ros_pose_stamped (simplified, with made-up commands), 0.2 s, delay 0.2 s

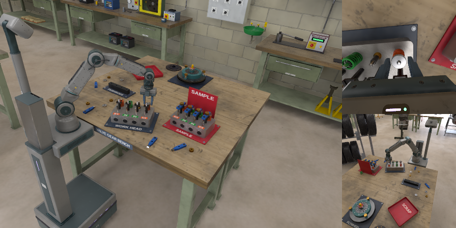R 488 -356 1098, -1 1 -100, 40 -91 -1, 42. Base. Camera -781 -1297 2050, 72 42 -55, 54 -84 6
pose: {position: {x: 0.4885, y: -0.3563, z: 1.0975}, orientation: {x: -0.978, y: -0.207, z: 0.004, w: 0.004}}
gripper: {position: 0.0422}
base: {forward: 0.0000, left: 0.0000, turn_left: 0.000}

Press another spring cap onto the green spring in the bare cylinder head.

pose: {position: {x: 0.4905, y: -0.3515, z: 1.1201}, orientation: {x: -0.978, y: -0.207, z: 0.004, w: 0.004}}
